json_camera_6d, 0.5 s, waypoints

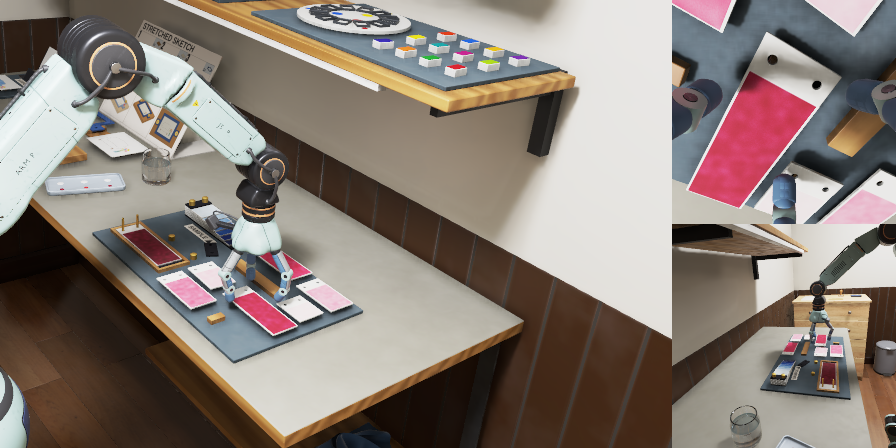R -156 119 1500, -10 89 44, 75 -22 62, 86, tips 0 -51 146, 44 26 147, -44 26 147. Base. Camera 833, 10 -89 -44
{"arm": {"position": [-0.156, 0.119, 1.500], "rotation": [-0.650, -0.394, 0.649, 0.753, -0.217, 0.622], "gripper": 0.086, "thumb": [0.000, -0.051, 0.146], "index": [0.044, 0.026, 0.147], "middle": [-0.044, 0.026, 0.147]}, "base": [0.000, 0.000, 0.000]}

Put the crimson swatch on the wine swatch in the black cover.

{"arm": {"position": [-0.157, 0.132, 1.503], "rotation": [-0.644, -0.396, 0.655, 0.758, -0.213, 0.616], "gripper": 0.086, "thumb": [0.000, -0.051, 0.146], "index": [0.044, 0.026, 0.146], "middle": [-0.044, 0.026, 0.147]}, "base": [0.000, 0.000, 0.000]}
